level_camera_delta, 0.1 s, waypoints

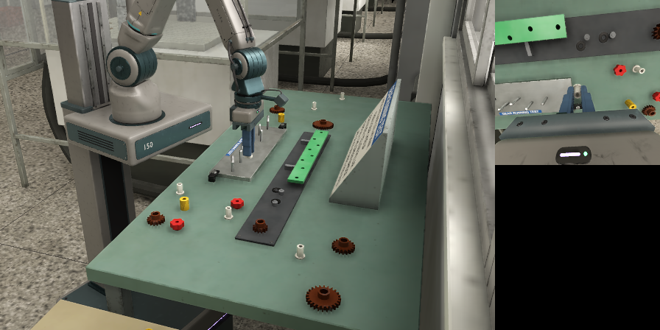R 1 528 1194, 0 100 0, -32 0 -95, 13. Base. Camera 632, 0 43 90, 100 0 0

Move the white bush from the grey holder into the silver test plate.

R489500552500500500487 B500500500
